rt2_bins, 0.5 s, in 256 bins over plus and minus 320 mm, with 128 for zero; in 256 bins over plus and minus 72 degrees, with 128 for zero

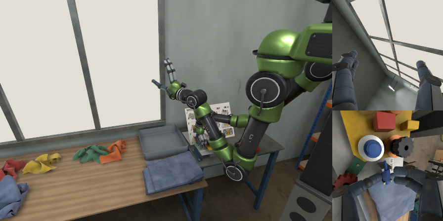R 535 -2 101, -39 13 -91, -86 29 41, 21, tips 0 -19 128, 12 19 129, -12 19 130. L 560 326 689, 77 16 62, 60 13 -79, 126, tips 0 75 145, 12 -74 147, -12 -74 147. Base. Camera -169 816 924, 72 -52 -45, -59 -81 -1

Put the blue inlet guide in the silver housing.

0 122 130 135 127 122 128 203 128 128 128 128 128 128 128 129 128 128 128 128 128 128 128 0 128 128 128 128 128 128 128 128 128 128 128 128
